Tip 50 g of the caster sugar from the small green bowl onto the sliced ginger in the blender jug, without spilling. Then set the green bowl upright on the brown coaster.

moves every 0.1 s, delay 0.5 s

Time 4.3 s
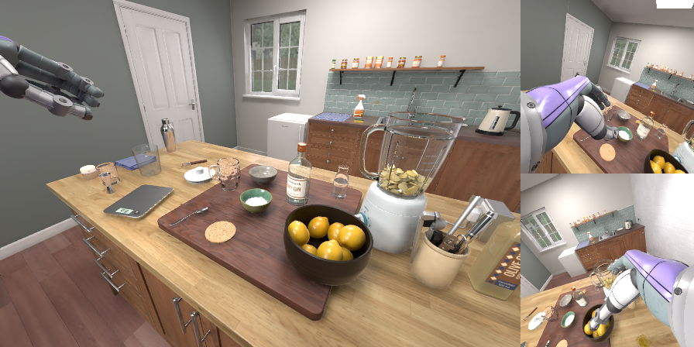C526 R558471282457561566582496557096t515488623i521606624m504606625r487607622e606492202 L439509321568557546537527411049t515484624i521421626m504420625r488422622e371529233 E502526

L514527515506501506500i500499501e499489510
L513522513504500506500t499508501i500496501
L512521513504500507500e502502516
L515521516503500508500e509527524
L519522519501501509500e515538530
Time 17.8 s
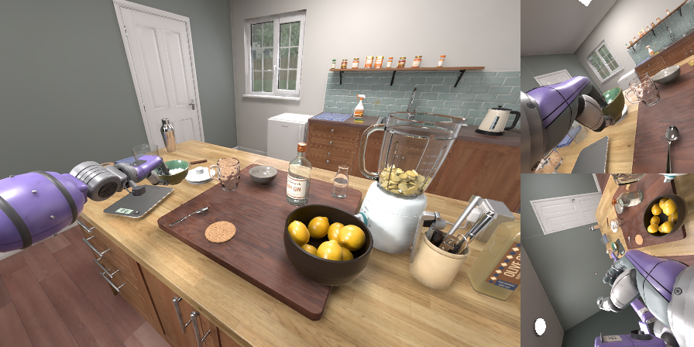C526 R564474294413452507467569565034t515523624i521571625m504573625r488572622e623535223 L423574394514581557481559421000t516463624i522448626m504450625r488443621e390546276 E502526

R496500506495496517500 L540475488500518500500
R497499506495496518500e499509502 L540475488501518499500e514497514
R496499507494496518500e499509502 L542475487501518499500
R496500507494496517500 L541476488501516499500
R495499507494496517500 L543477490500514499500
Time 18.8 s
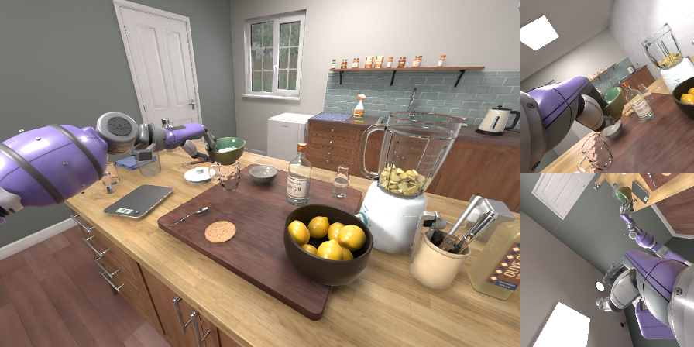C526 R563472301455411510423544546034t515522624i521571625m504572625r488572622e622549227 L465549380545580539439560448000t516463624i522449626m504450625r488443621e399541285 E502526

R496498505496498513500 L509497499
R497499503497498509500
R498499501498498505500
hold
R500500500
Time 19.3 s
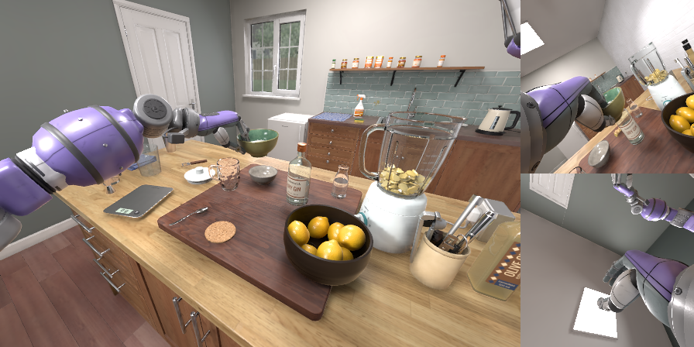C526 R561471306488403519408518535034t515522624i521571625m504572625r488572622e618560237 L488541377550580532432560457000t516463624i522449626m504450625r488443621e409537292 E502526

hold
hold
hold
hold
hold
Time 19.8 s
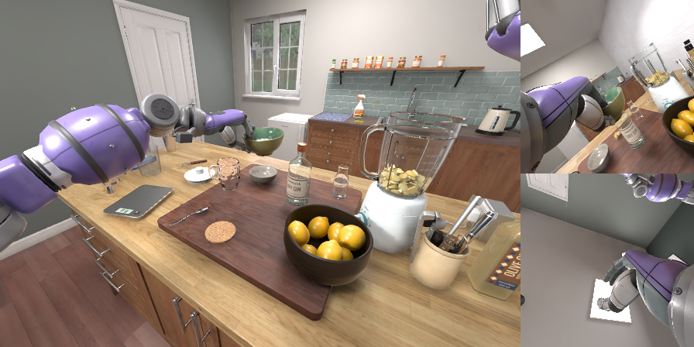C526 R560470307502403524405506532034t515522624i521571625m504572625r488572622e613567244 L491540376551580533433560456000t516463624i522449626m504450625r488443621e410536293 E502526

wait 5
R501500502499500501500
R503501508496498503500
R507502520490494508500
R510505533484490513500
R510509546477487517500
R507515557471484521500
R501521565466480523500
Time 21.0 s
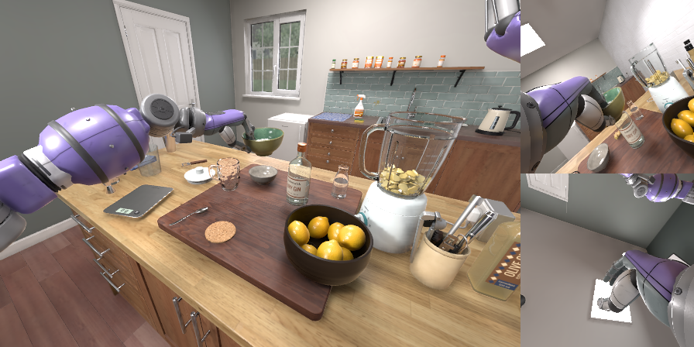C526 R561470308503403525405506531034t515522624i521571625m504572625r488572622e613567244 L491540376551580533433560456000t516463624i522449626m504450625r488443621e410536293 E502526

R491530570461477525500e490488528
R480538571456476526500e487485532
R466544567453475525500e486481533
R456547558451475523500
R450547545450476521500e485470530 L500499500
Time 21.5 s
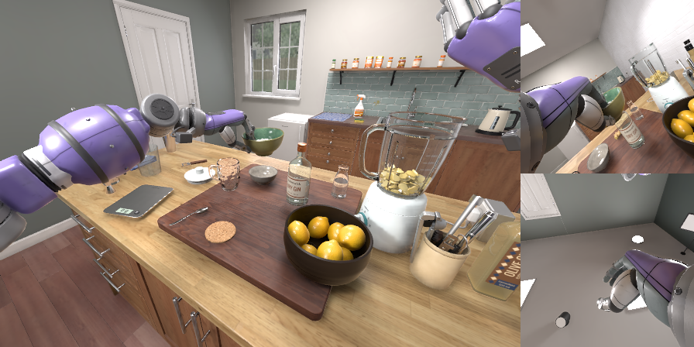C526 R565476332518423561402485511034t515522624i521571625m504572625r488572622e610566252 L491540376550580533433560456000t516463624i522449626m504450625r488443621e410536293 E502526

R449545531450479518500e485467527
R449542519450481516500e485463524
R455535508454485513500e485462521
R462526499457489511500e485463517
R471518493462492508500e486466513
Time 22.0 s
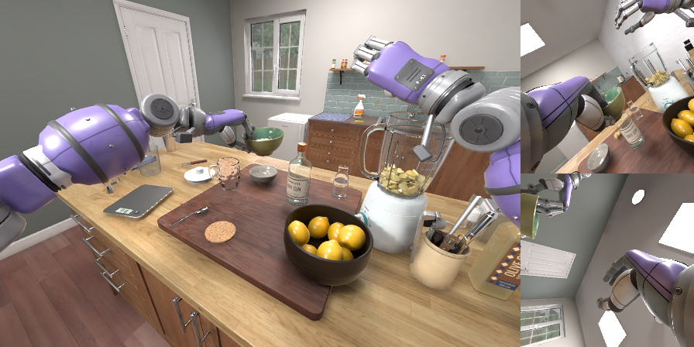C526 R552497365504490599414448499034t515522624i521571625m504572625r488572622e604557268 L491540376550580533433560456000t516463624i522449626m504450625r488443621e410536292 E502526

R479510491467495507500e488468509
R486506491473497505500e491472505
R490501491479498503500e491478505
R494499493484499502500e493484503
R496499495491500502500e497491501
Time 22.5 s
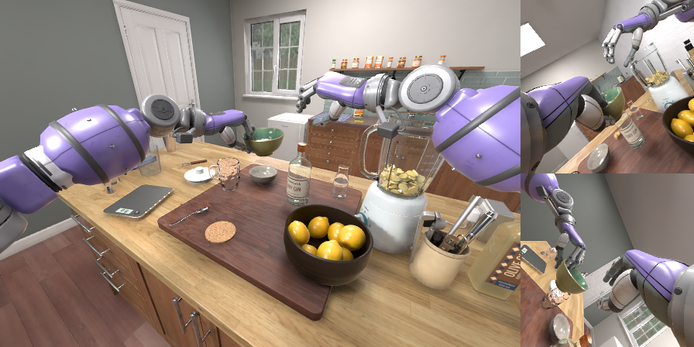C526 R525521373467568566429436530034t515522624i521571625m504572625r488572622e596540280 L491541377551580533433560456000t516463624i522449626m504450625r488443621e410536293 E502526

R499499498496500501500e498495501
hold
hold
hold
hold
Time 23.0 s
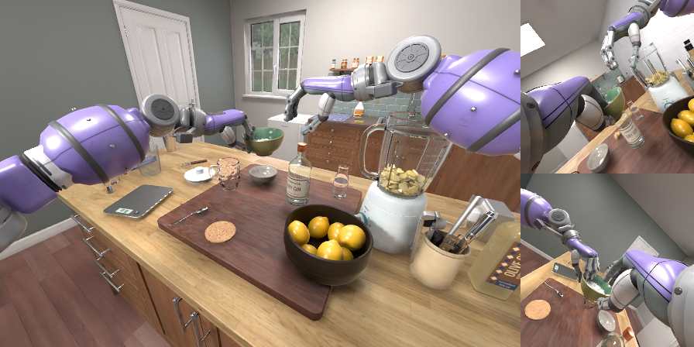C526 R519523367459585532431448551034t515522624i521571625m504572625r488572622e591526283 L491540376551580533433560456000t516463624i522449626m504450625r488443621e410536293 E502526

hold
hold
hold
hold
hold
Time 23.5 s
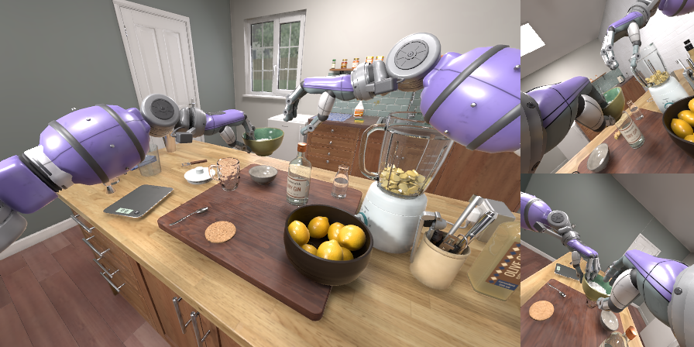C526 R518523367459586531432449552034t515522624i521571625m504572625r488572622e590525284 L491540376551580533433560456000t516463624i522449626m504450625r488443621e410536293 E502526

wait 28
R496503503501500499500r500499500
R491507506502500498500t500506500i500497500m500498500r500497500
R484513512503500496500t500501500i500498500
R480517515504500496500t500504500i500497500r500496500
R481521514503500497500t501514497i500491498m500495499
R486523511502500498500t500503500i500496500m500496500r500497500
R492520507t500504499i500497499m500498499
R495516504t499495502i500502501m500500501r500498500
R497513502t500499500i500500501
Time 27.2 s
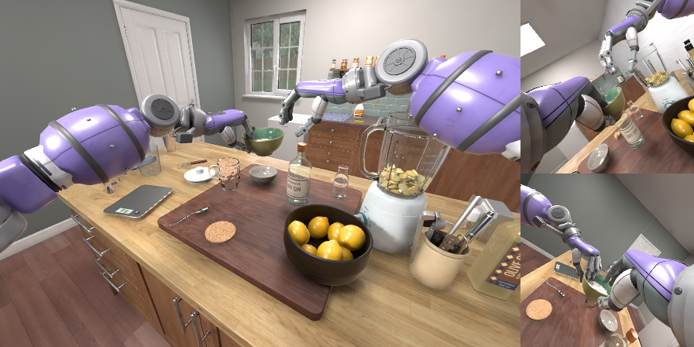C526 R515526370462586533430449550030t515525624i521570625m504570625r488570622e587526286 L491540376551580533433560456000t516463624i522449626m504450625r488443621e410536293 E502526

R497511502t500507499i500496500m500498500e500501500
R499505501t500501500i500499500m500499500e501498499
Rt500498501i500501500m500499500e501499499
hold
Rt500500501i500498500m500497500r500497500
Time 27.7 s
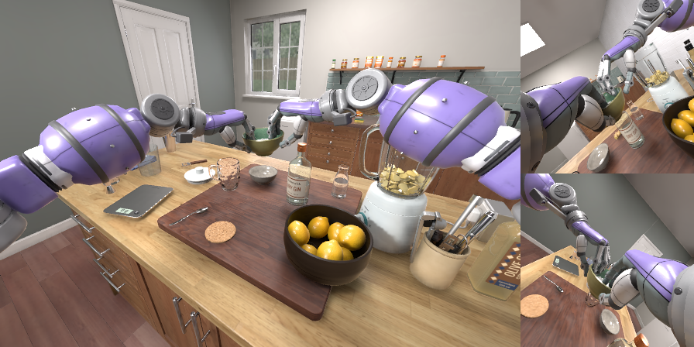C526 R509536375464586536428450549020t515531623i521564624m504566625r488566622e582530289 L491540376551580533433560456000t516463624i522449626m504450625r488443621e410536293 E502526

Rt500504500i500495500m500495500r500495500
Rt500505500m500495500r500495500
Rt500505500i500495500m500495500r500495500
R500500500t500504500i500495500m500495500r500495500
Rt500504500i500495500m500495500r500495500
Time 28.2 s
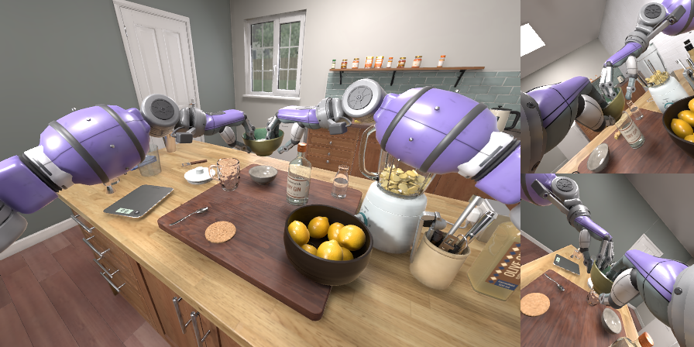C526 R508540375464586536428450549020t515530624i521564625m504566625r488565622e583531289 L491540377551580533433560456000t516463624i522449626m504450625r488443621e410536293 E502526

Rt500505500i500495500m500495500r500500499
Rt499500500i500495500m500495500r500501499
Rt500502499i500499499m500499499r500498499
Rt501517494i499490496m500496498r500498499
Rt503528489i499485493m500493496r500497499
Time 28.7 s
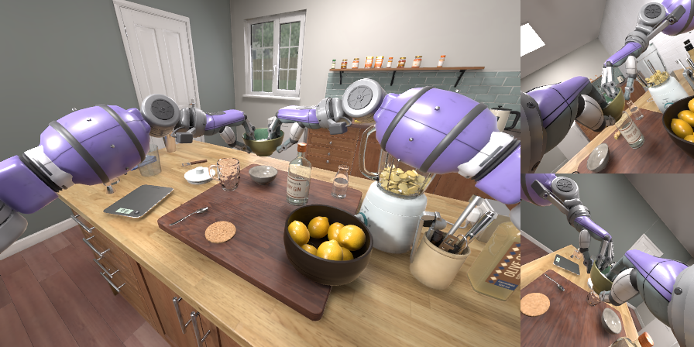C526 R508539375464586536428450549008t515535625i521558625m504559625r488559622e583531289 L491540376551580533433560456000t516463624i522449626m504450625r488443621e410536293 E502526

Rt503528488i499484493r501496499
Rr501497499
Rm501493497
Rr500497499 L500500500500500500500t504464482
Lt502474489i498514494m500504497r500500499
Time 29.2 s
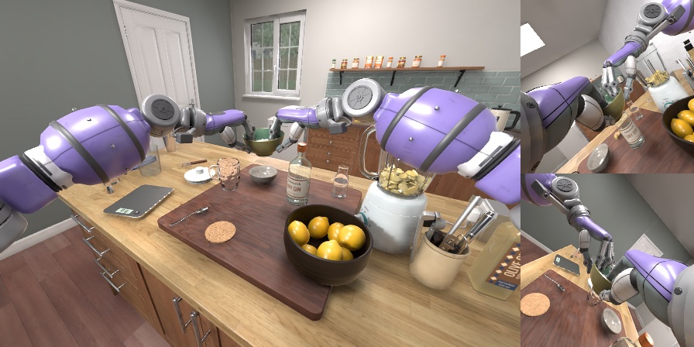C526 R508539375464586536428450549002t515537625i521554625m504554625r487558622e582531289 L491540376550580533433560456000t516463624i522449626m504450625r488443621e410536293 E502526

Lt500493497i499499498m500494499r500495501
Lt499507500i500489500m500490500r500494501
Lt500509500i501487500m500490500r500493501
Rt502530486i497482492m500493496r500497499 Lt500510501i500487500m500490501
Rt502529487i497483493 Li500494500
